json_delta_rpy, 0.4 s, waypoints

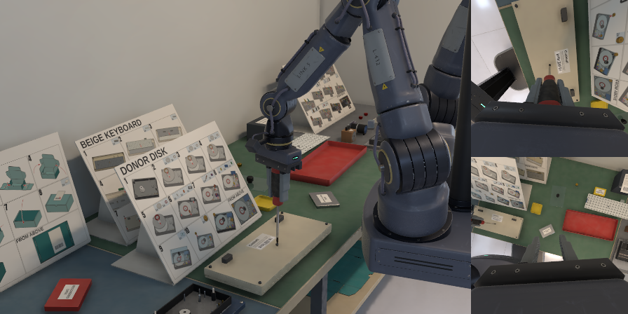R 327 -328 463, 39 5 -92, 15 -99 1, 38. L 378 77 172, 0 0 -100, 88 -47 0, 29. Base. Camera -45 1360 754, 36 -87 -34, -93 -37 -2

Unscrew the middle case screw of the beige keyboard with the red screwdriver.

{"right": {"position": {"x": 0.4, "y": 0.5, "z": 0.0}}, "left": {"position": {"x": -0.7, "y": 1.9, "z": 0.0}, "rotation": {"roll": 0.0, "pitch": 0.1, "yaw": -56.6}, "grip": 0.00}}
